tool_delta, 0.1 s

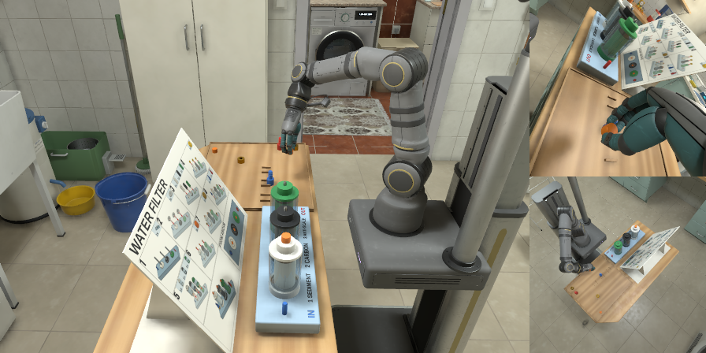R 75 576 1034, 1 100 0, -50 0 -87, 11, tips 13 27 104, 20 51 105, 5 50 105. Base. Camera 684, 0 55 84, 100 0 0

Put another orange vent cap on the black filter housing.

R500571464499499502489t500509497i499496499m500495498 B500500500
